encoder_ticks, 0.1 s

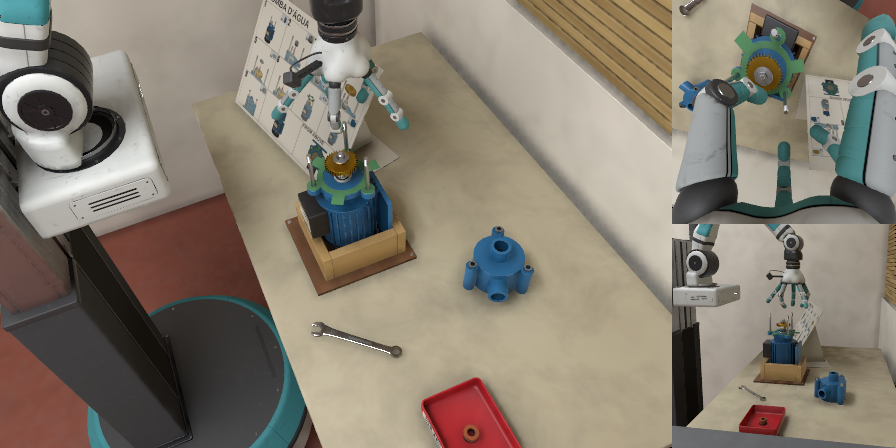R joints 7 12 123 0 46 -65, 477 -50 304, -2 0 -100, 53 85 -1, 71, tips 0 -44 143, 107 -35 135, 25 35 144, -25 35 143, -106 -35 135. Torso joints 750. Base. Camera 230 -786 973, 17 60 -78, 93 -37 -8
2125,2184,3447,2044,2576,1314,71,0,-44,143,107,-35,135,25,35,144,-25,35,143,-106,-35,135,750,0,0,2048

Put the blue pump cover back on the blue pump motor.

2125,2184,3447,2044,2576,1314,157,0,-84,148,86,-28,147,52,73,147,-53,73,146,-86,-28,147,750,0,0,2048
